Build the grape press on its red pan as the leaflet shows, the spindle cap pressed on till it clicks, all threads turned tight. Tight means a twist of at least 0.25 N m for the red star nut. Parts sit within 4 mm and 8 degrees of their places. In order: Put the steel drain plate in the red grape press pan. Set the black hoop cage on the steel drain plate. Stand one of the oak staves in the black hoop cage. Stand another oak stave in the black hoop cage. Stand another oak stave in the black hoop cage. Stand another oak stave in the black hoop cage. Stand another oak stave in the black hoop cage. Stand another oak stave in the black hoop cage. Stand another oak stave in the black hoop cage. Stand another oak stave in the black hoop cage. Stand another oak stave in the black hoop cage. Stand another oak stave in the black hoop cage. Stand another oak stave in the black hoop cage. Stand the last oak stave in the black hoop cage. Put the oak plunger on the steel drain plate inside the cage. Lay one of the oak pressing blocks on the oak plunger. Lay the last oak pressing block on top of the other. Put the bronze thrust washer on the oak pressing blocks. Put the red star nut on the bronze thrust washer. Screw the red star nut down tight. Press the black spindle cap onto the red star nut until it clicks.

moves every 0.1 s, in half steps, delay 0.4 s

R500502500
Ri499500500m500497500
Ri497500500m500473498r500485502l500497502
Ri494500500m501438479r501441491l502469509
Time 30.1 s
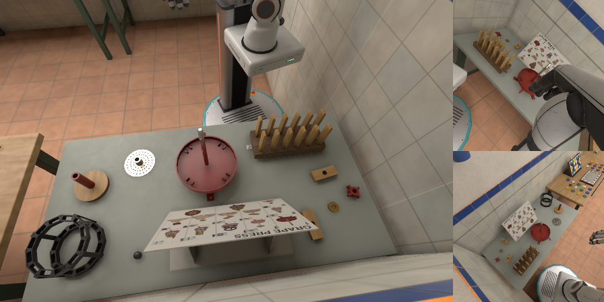C562 R455595462500600501540500408136t521485675i530648677m506649678r482650673l460647646e539526483

Ri493500499m502425446r502417458l508424494
Rm503448440r503433425l510416454
Rm502479459r502471438l507449436
Rm501496485r501495468l501488452
Rm500499491r501500492l500500483
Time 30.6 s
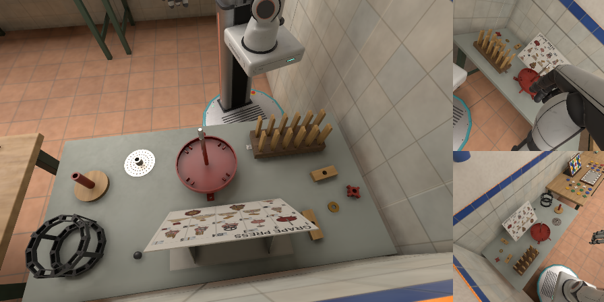C562 R455595462500600501540500408117t521484675i525648677m506597664r483604669l462624654e539526483

Ri500501500r501501497l501501493
R497512486500502498500t500506501i500496500r500501498l501501496
R490526467502506496500t500511501i500490500
R478540447502510494500t500514501i500488500
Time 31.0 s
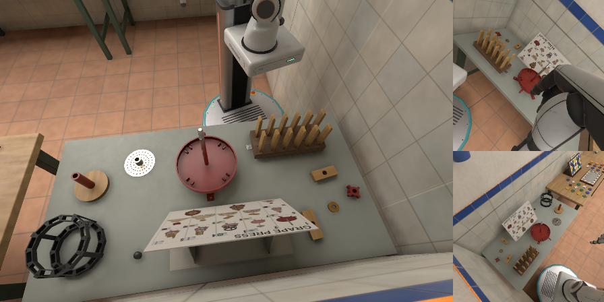C562 R455595462500600501540500408097t521484675i522643678m509562611r485556596l469554590e539526483

R471554429502514494500t500513500i500489500
R468562418502516492500t500512500i500488500
R468564416502516492500t500512500i500489500
R466564416500516494500t500512500i500489500
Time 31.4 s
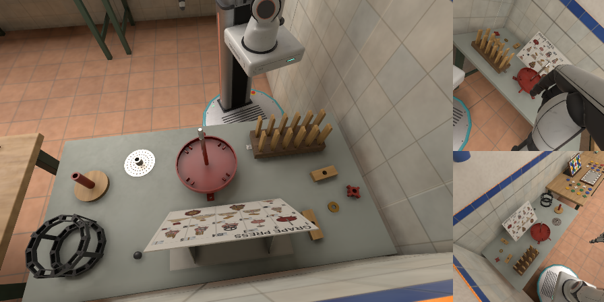C562 R453599457502600502537501407084t522493676i522635678m509562606r486557594l470555585e536526483

R466566414498516494500t500511500i500488500
R466564416498516494500t500510500i500495500
R466564416498518494500t500509500i500495500
R466564416498518494500t500503500i500494500m500500499l500500499
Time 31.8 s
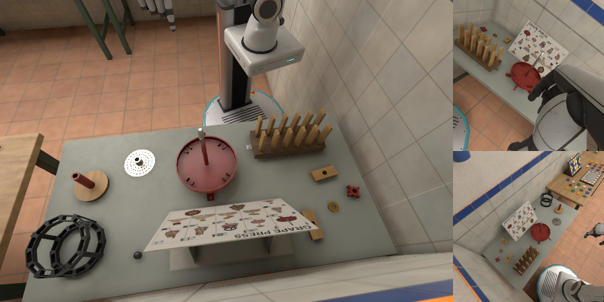C562 R446611440510599505527502404060t522510677i522620678m509562606r486557594l470555585e524528481

R466566416498518494500t501515498i501481497m500500496r500500497l501500497
R466566416498518494500t500501500i499500500m501500500r500500501l501500500
R466566416496516494500m500500501r500500501l500500501
R466564418496516494500t499494501i499509501l500500501
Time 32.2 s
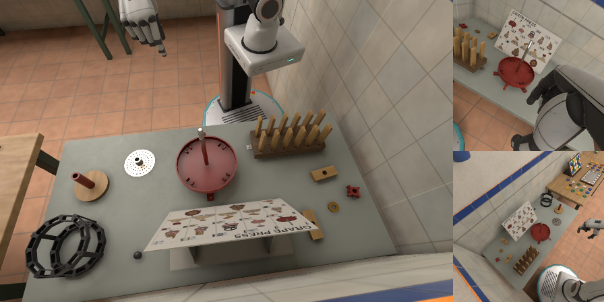C562 R439625422518598504516502401043t522522677i522611678m509562606r486557594l470555585e510531475

R466564418496518494500
R468564418496518494500
R468566418496518494500
R466566418496518494500
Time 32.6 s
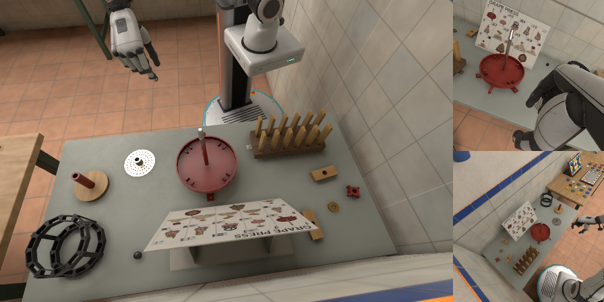C562 R431639404526597502504501400039t522525676i521608678m509562605r486557594l470555585e496538467

R466564418496518494500
R466564418496518494500
R468564418496518494500
R466564420496518494500
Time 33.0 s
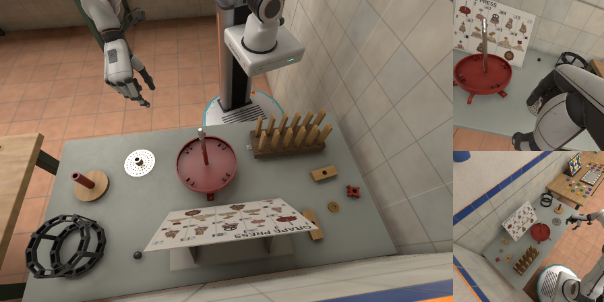C562 R424652386533595499492501400040t521524677i521609678m509562605r486557594l470555585e484549458

R466566420494518494500
R466566420494518496500
R468564418494518494500
R471556431494516496500
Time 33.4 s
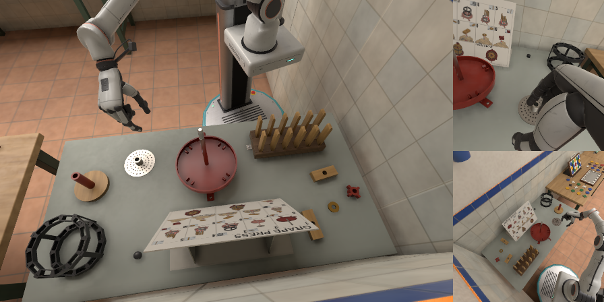C562 R417666369539592494480502402040t521524677i521609678m509562605r486557594l470555585e474564448

R477546445494512498500
R486528463496508500500
R493512486
R498502498498504502500
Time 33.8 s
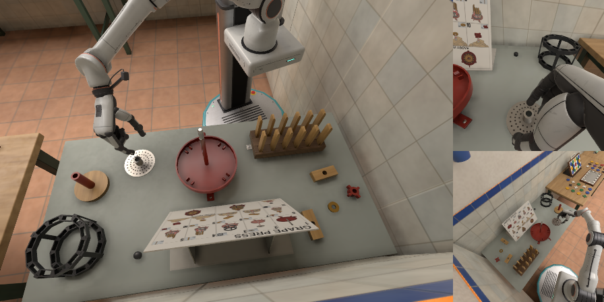C562 R410679351544589487469502405040t521524677i521609678m509562605r486557594l470555585e467582440

hold
Rt500503500
R502514500t500509500i500494500
R502538502498500500500t500514500i500488500
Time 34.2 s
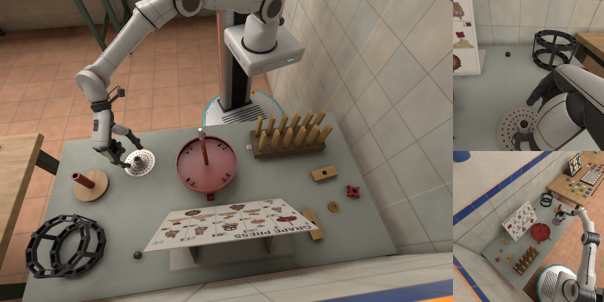C562 R407684345544588484465501406040t521524677i521609678m509562605r486557594l470555585e466588438

R504552504t500513500i500488500
R502546504t500511500i500488500
R502526500t500510500i500488500
R502512500500502502500t500510500i501487500
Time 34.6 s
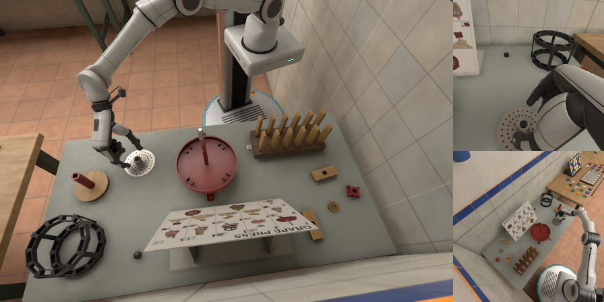C562 R407686345544588483464500407033t521530677i521606678m509562605r486557594l470555585e465589438

Rt500501499i500497499
Rt501511496i501490496m500500497r500500497l501501497
Rt502522491i503479491m500500495r500500496l501500496
Rt503528490i505473490r500500496l501501496
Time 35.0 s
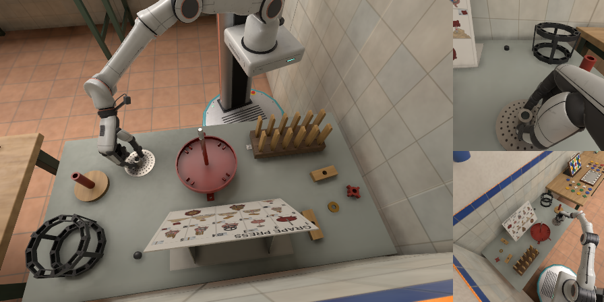C562 R407694345544588483464500407011t521544677i522590679m509562605r486557594l470555585e464593437

Ri505474490m500500495r500500496l501501496
Rt503529490i504473490m500500496r500500496l501501496
Rm500500496r500501496
Rm500500496r500501496l500501497
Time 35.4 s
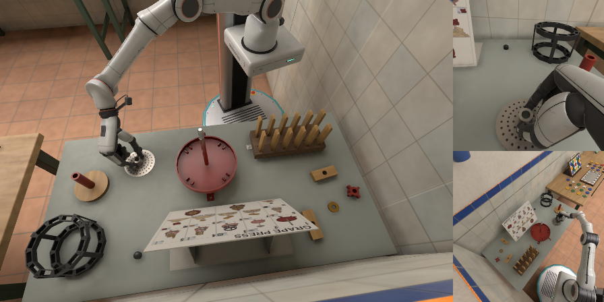C562 R407694345543588483464500407009t521545676i522588677m509562601r486557590l470556582e465592437

hold
Rt504528490m500500496r500501496l500501497
Rm500500496l500501497
hold
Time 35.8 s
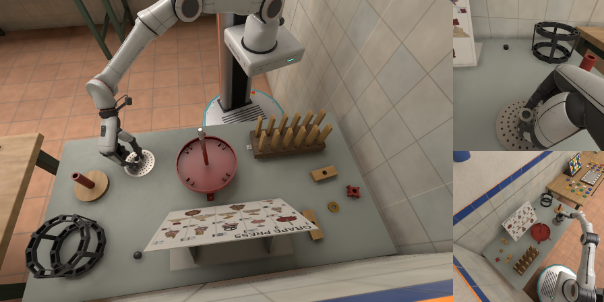C562 R407694345543588483464500407008t521546676i522588677m509562596r486558585l470557577e465592437

Rm500501497r499502498l500501498
R502498502
hold
hold
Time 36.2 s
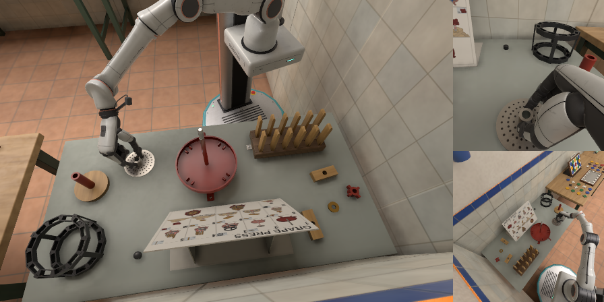C562 R407694345543588483464500407008t521546676i522588677m509562591r486559581l469559573e465592437

R500494500
R500474500
R502448500
R504422500
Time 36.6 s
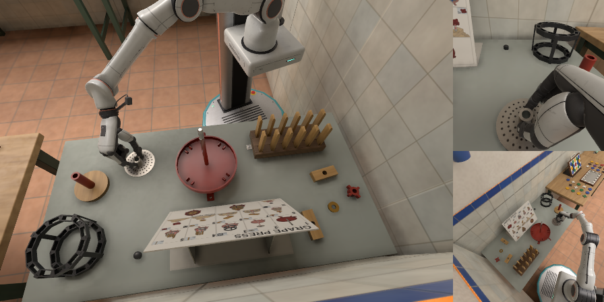C562 R408694345543588483464500407009t521546676i522588677m509563589r486560579l469559572e465592437

R508406500
R514396501500500500500
R520396499
R528398499500502498500
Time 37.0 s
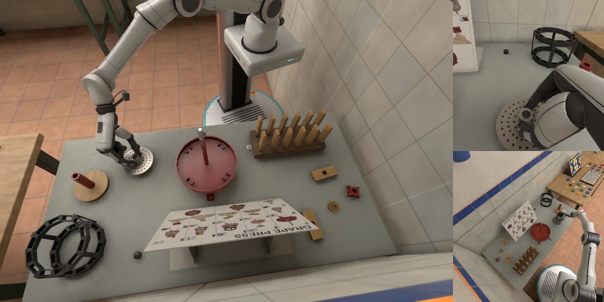C562 R408684345543588482463499407009t521546676i522588677m509563589r486560579l469559572e466585438

R536402498500504498500
R546404496500504500500
R552408496502504500500
R562416497502506498500
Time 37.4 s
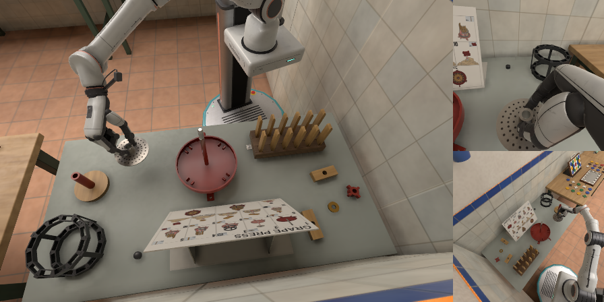C562 R412662345543588481462499408009t521546676i522588677m509563589r486560579l469559572e473570441

R572422495500506498500
R582432494500508500500t505528491m500501500r500501500
R584440494502508500500
R590442494502508498500
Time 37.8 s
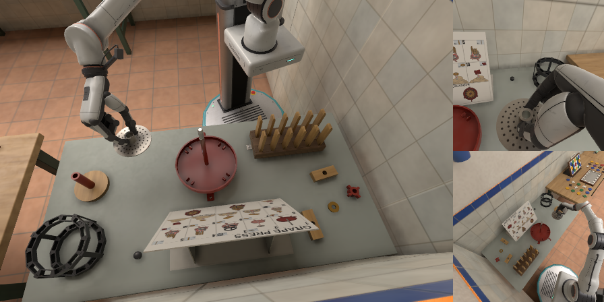C562 R422642344542588479458499409009t521546676i522588677m509563589r486560579l469559572e485554445

R590444494500510498500
R592446494500510500500
R594448494502508500500
R592452494502508498500
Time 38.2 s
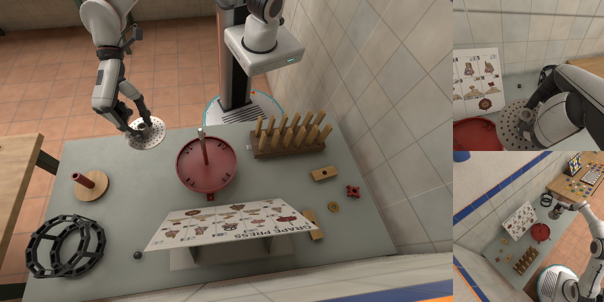C562 R440629342540588477451499413009t521546676i522588677m509564589r486561580l469559572e500541451

R594458494500508498500
R590472494500508500500
R582488496500508500500
R556510497500506500500
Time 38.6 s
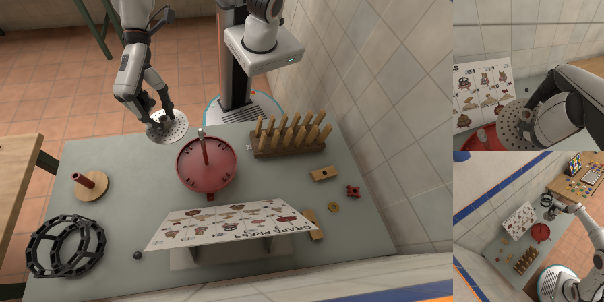C562 R461618340539588473444499417009t521546676i522588677m509564589r486561580l469559572e516532460

R530526499
R512524499502500498500
hold
hold
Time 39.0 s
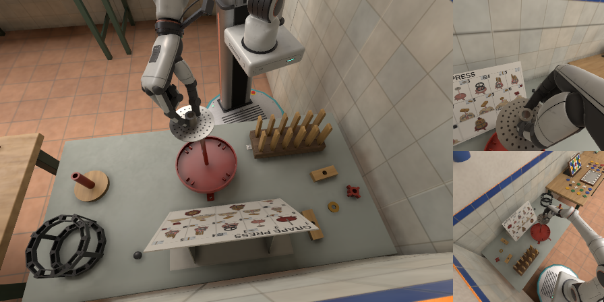C562 R477615339536588470439498421009t521546676i522588677m509564589r486561580l469559572e526529467

hold
R502510502498500498500
R502520502
R502524502
